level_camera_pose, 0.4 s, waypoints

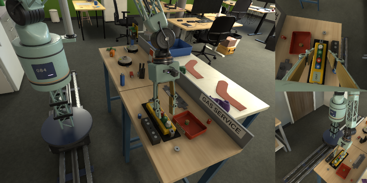R 165 541 529, 14 93 -34, -93 0 -38, 63. Camera 646, 3 62 78, 100 -5 0
R541635382514593466407500462063

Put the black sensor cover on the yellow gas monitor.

R527634374514593466407500462063
